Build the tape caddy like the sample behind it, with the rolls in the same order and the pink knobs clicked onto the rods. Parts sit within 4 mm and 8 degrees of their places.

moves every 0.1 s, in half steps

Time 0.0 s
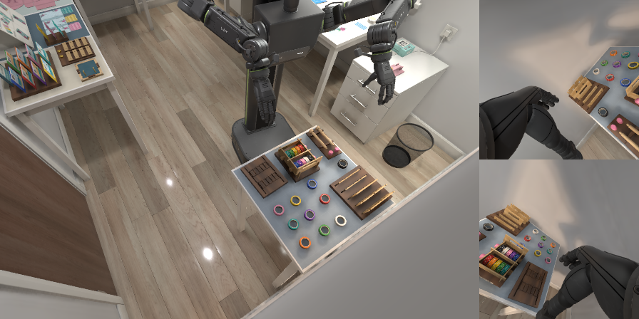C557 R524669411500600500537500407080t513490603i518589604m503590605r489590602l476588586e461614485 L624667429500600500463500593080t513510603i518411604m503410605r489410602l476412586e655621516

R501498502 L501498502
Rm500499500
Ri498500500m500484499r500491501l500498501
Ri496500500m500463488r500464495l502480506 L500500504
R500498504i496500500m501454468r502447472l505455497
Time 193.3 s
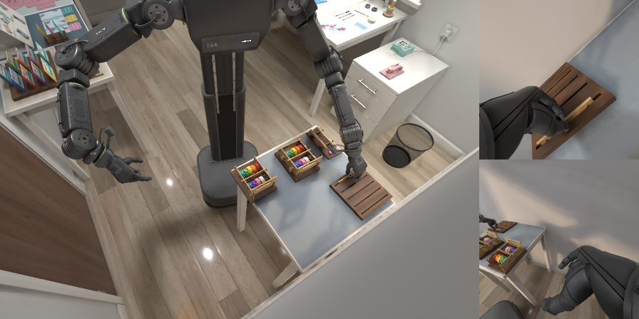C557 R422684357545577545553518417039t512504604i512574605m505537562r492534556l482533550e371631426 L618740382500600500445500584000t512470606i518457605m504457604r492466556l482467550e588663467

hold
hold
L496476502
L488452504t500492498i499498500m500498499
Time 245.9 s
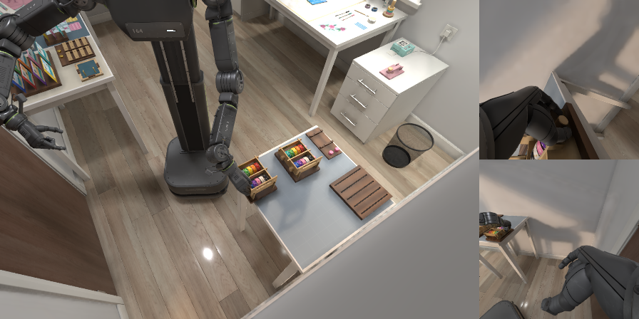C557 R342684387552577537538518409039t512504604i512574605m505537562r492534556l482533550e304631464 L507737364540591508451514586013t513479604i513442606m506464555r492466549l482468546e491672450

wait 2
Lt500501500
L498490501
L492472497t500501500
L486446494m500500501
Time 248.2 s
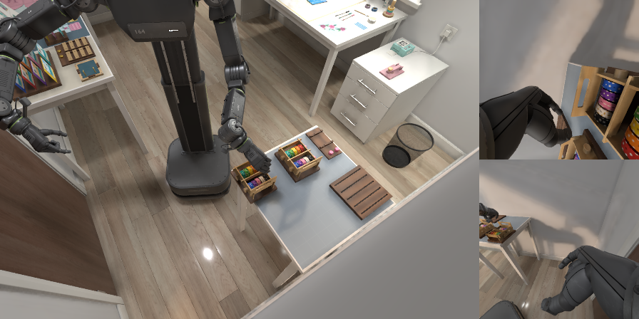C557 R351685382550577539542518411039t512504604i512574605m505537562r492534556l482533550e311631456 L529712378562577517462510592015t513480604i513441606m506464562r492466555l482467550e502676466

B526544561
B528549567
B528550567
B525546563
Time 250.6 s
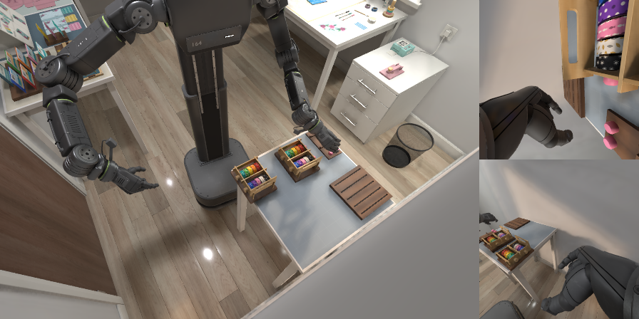C557 R427684350535577553568518429039t512504604i512574605m505537562r492534556l482533550e364631408 L601721407577562513480505598019t513483604i513438606m506464562r492466555l482467550e553673496

L517582545511544487500
L516580539
L511564526
L505546513
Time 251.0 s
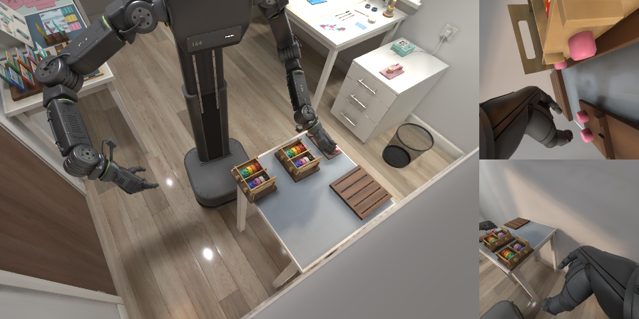C557 R427684350535577553568518429039t512504604i512574605m505537562r492534556l482533550e364631408 L604734413582557500499500600019t513483604i513438606m506464562r492466555l482467550e553671500

hold
L501510502
hold
L501500502500500500500
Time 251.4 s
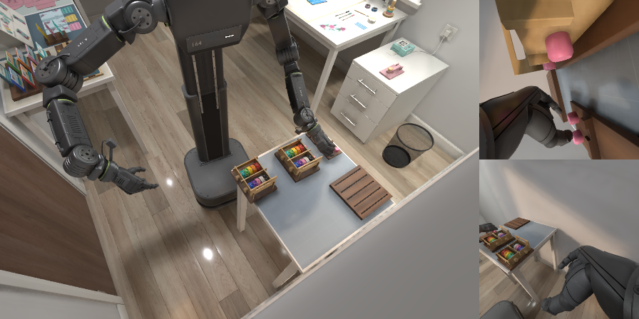C557 R427684350535577553568518429039t512504604i512574605m505537562r492534556l482533550e364631408 L604738414582557500499500600019t513483604i513438606m506464562r492466555l482467550e552672499

hold
hold
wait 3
L501516502
L501528502
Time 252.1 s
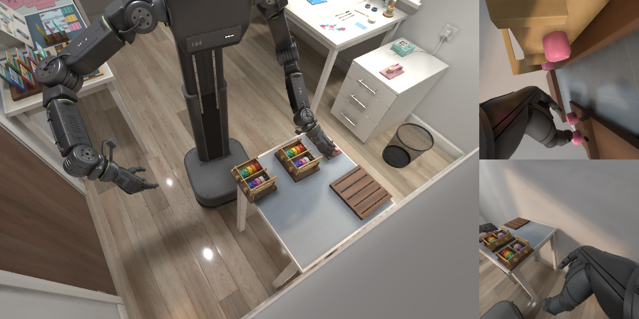C557 R427684350535577553568518429039t512504604i512574605m505537562r492534556l482533550e364631408 L604739414582557500500500600019t513483604i513438606m506464562r492466555l482467550e552672498

L501528502
L501516502
hold
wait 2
Rt500505500i500494500 Lt500495500i500506500
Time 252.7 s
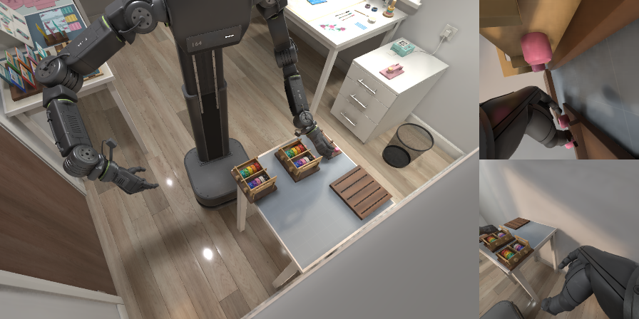C557 R427684350535577553568518429039t512504604i512574605m505537562r492534556l482533550e364631408 L605742414582557500500500600019t513483604i513438606m506464562r492466555l482467550e550673496

Rt500511500i500489500
Rt501503500i501497500 Lt500495500i500506500
Rt501508500i501493500m500500498r500500498l500500499 Lt500496500i500506500
Rt500502500i500496500m499500500r500501500l500499500 Lt500496500
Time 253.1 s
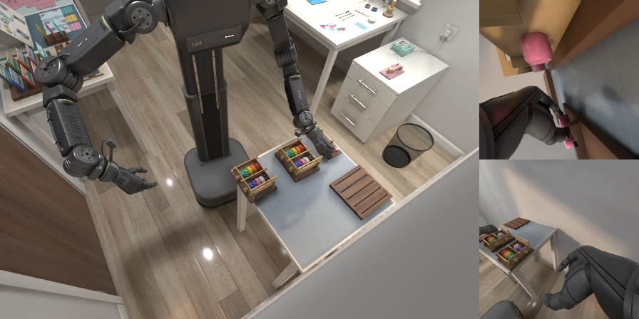C557 R427684350535577553568518429027t513511605i513567605m505537562r492534555l482533550e364631408 L605742414582557500500500600010t513477604i513445606m506464562r492466555l482467550e550673496

Rt500503500i500496500r500500501 Lt500496500
Ri500498500m500500501r500500501 Lt500497499i500505498
Rt500507499i501492499m501500499r500500499l500500499 Lt501492498i502511497m500500498r500500499l500500499
Rt500501500i500498500m501500500r500500499l500501500 Lt501487496i502515495m500500497r500500497l501500498
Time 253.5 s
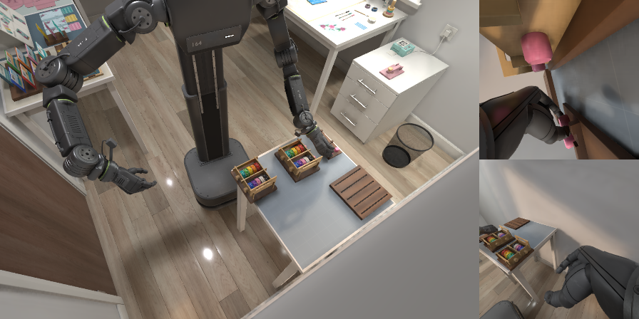C557 R427684350535577553568518429020t513516604i513561605m505536562r492534555l482532550e364631408 L605742414582557500500500600008t513476605i513448605m506464562r492466555l482467550e551673496

Rt499500500i500502500r500500501 Lt501485495i502514495
Rm500500501r500500501l500500501 Lt501484495i502514495m500500497r500500498l501500498
Lr500500498l500500498
L499486503499500503500t502485495m500500497r500500498l500500498
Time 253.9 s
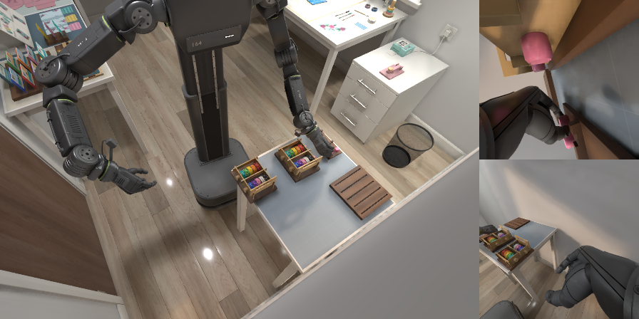C557 R427684350535577553568518429021t512516604i513562605m506536562r492534556l482533550e364631408 L605742414582557500500500600007t512476604i513449605m506464558r492466552l483467547e551673496

L498464501499498503500
L488438495495494516500m500500497r500500498l500499498e536478533
L468422487488488538500
R512504505501502497500 L448420478483486558500
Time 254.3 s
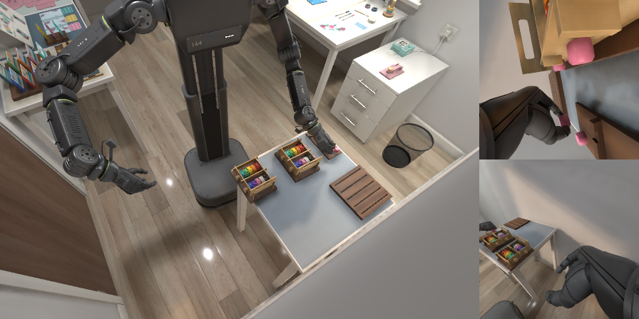C557 R427684350535577553568518429021t512516604i513563605m506536562r492534556l482533550e364631408 L603733413577564501496503600006t512475604i513449605m506464555r492466549l482466545e555671501

R534514509501504493500 L431430473481484571500m500499498r500499498l500499498
R563534517502508487500 L424444467480482574500
R593558521504510482500 L421454465479480576500
R611578527504514478500 L417466462479480576500
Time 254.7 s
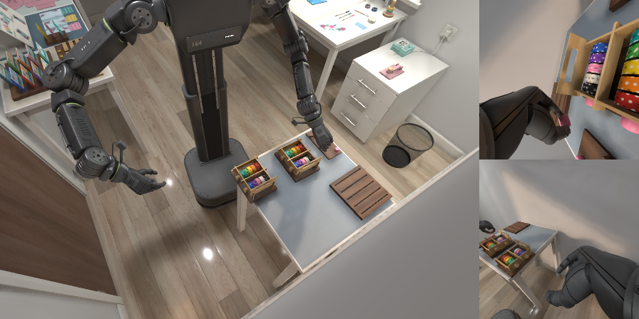C557 R436689351541574553566515427021t512516604i513563605m506536562r492534556l482533550e367637408 L590724407545589499483510598007t512475604i513449605m506463553r492466548l482465543e561667503

R623590528503514476500 L413474460479480576500r499499499
R627596531504514478500 L411484459478480575500
R627600531504514478500 L408490458478480575500
R627600531504514478500 L402502454478480575500
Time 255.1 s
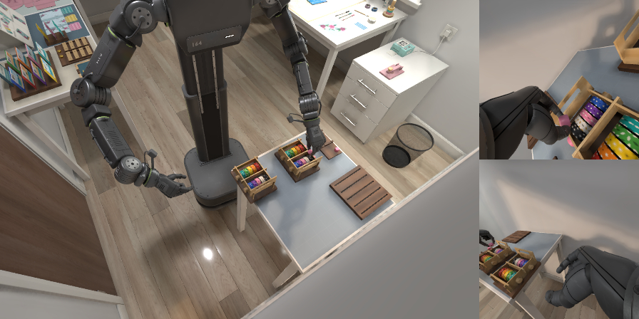C557 R457705356555566551562509422021t512516604i513563605m506536562r492534556l482533550e379654410 L573721400504599490467511594007t512475604i513449605m506463553r491465547l482465543e559668501

R625602532502514478500 L398512452478480575500
R625602532503514480500 L392528448479480572500
R626602533503514480500 L385542445480482569500
R620598532504514482500 L388556446482484557500
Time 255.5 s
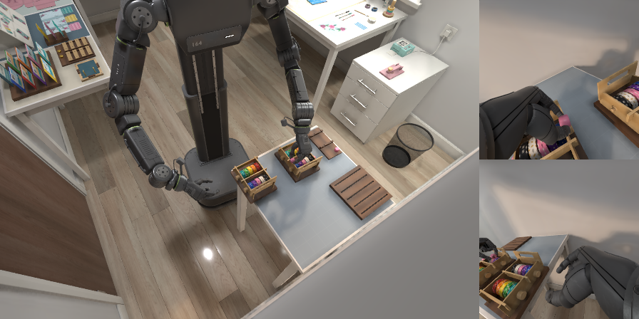C557 R479722360567557548557503418021t512516604i513563605m506536562r492534556l482533550e398668414 L554725391465591477453504588007t512475604i513449605m506463553r491465547l482465543e552673495

R612592529502512483500 L399564449488490538500
R594576528501508488500 L418562460494494519500
R570554526 L442550472
R544530520 L468534485
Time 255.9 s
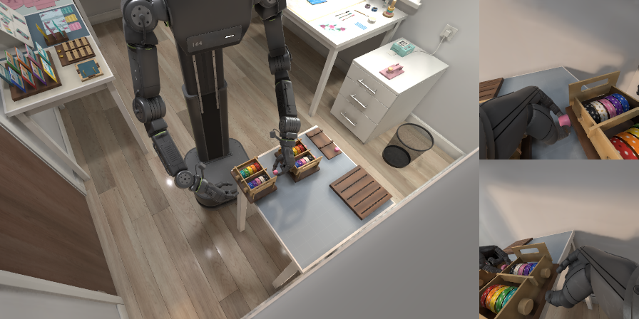C557 R496735365574550546553500415021t512516604i513563605m506536562r492534556l482533550e419674417 L539735383451582471449500586007t512475604i513449605m506463553r491465547l482465543e542677487

L484516495
L494506501500500500500
hold
hold
